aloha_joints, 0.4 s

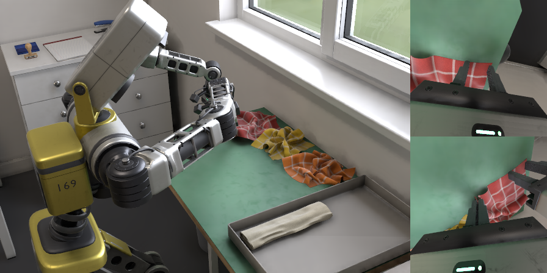R joints 93 -19 -101 48 89 -63 81, 518 198 55, 29 24 -93, 17 94 30, 2. L joints 104 46 -123 74 106 -71 22, 528 338 14, 0 0 -100, 0 100 0, 41. Torso joints 296. Base. Camera -151 -1078 875, 35 79 -50, 90 -44 -5
[1.809, 0.797, -2.151, 1.284, 1.855, -1.234, 0.387, 0.37, 1.619, -0.333, -1.762, 0.836, 1.558, -1.106, 1.420, 0.02, 0.296, 0.000, 0.000, 0.000]

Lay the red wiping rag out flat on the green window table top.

[1.805, 0.794, -2.152, 1.280, 1.855, -1.233, 0.387, 0.30, 1.618, -0.334, -1.761, 0.833, 1.559, -1.106, 1.417, 0.00, 0.296, 0.000, 0.000, 0.000]
